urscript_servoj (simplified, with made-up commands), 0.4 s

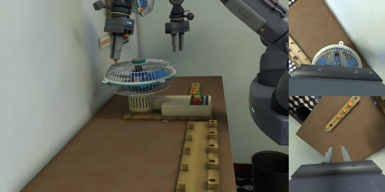R joints 30 22 28 92 -32 70 46, 462 -330 182, 0 0 -100, 63 78 0, 28. L joints -15 51 16 52 -47 86 -100, 623 97 239, 17 22 -96, 76 -65 -1, 14. Torso joints 469. Base. Camera 311 1009 407, 23 -92 -31, -97 -21 -8
right: servoj([0.5230, 0.3792, 0.4834, 1.6119, -0.5603, 1.2144, 0.8110])
right: rq_move(191)
left: servoj([-0.2689, 0.8921, 0.2872, 0.9055, -0.8120, 1.5052, -1.7381])
left: rq_move(223)
set_torso([0.469])
set_base([0.000, 0.000, 0.0000])

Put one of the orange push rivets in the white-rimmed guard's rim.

right: servoj([0.5235, 0.3782, 0.4836, 1.6127, -0.5597, 1.2145, 0.8107])
left: servoj([-0.2337, 1.0271, 0.2586, 0.7473, -0.8289, 1.4751, -1.7885])
left: rq_move(233)
